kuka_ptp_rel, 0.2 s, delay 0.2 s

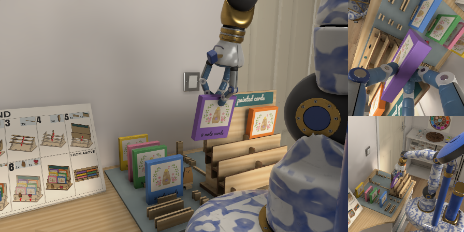R joints -12 -9 -28 125 3 49 -17, 403 -84 304, 26 5 -96, 97 -2 26, 12, tips 0 -21 146, 5 9 141, -6 9 141. Torso joints 585. Base. Camera -114 326 382, 86 -47 -19, -48 -88 -1

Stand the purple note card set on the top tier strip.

PTP_REL {A1 1.14, A2 3.05, A3 -4.22, A4 -1.20, A5 4.08, A6 -1.89, A7 -8.25}
GRIP(0.0)
